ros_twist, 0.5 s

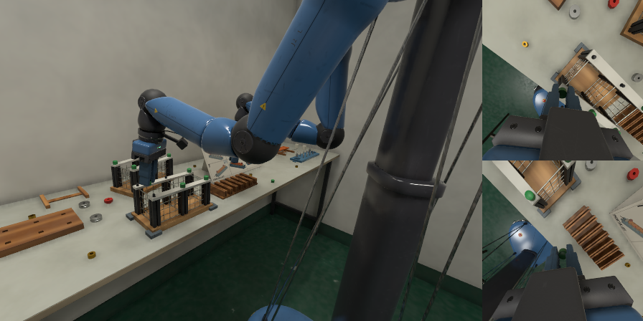R 353 -262 182, 14 8 -99, 49 -87 0, 17. L 550 25 176, 15 0 -99, 0 -100 0, 17. Base. Camera 182 565 439, 16 -94 -30, -98 -19 7

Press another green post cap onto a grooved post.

right_twist: {linear: {x: 0.000, y: 0.000, z: 0.000}, angular: {x: 0.00, y: 0.00, z: 0.00}}
right_gripper: {position: 0.000}
left_twist: {linear: {x: 0.005, y: -0.005, z: -0.012}, angular: {x: -0.01, y: -0.01, z: -0.01}}
left_gripper: {position: 0.000}
cmd_vel: {linear: {x: 0.000, y: 0.000}, angular: {z: 0.000}}
